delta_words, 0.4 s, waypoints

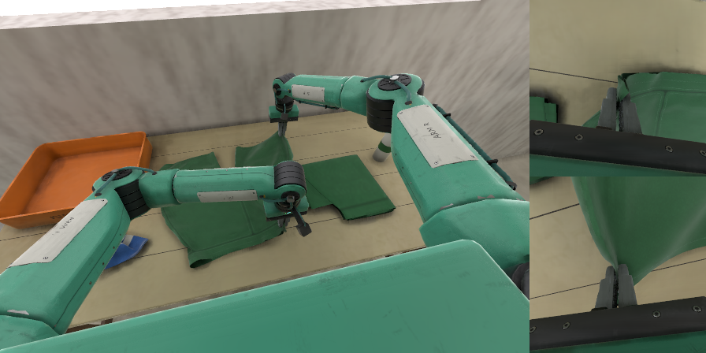R 73 570 680, 0 100 0, -99 0 -12, 3. L 55 569 266, 0 100 0, -98 0 -19, 5. Base. Head -12 52. Camera 657, 0 79 61, 100 0 0

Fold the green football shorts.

R left 2 tipaway 0 close 3 L left 2 near 1 tipaway 0 close 1 B500491500
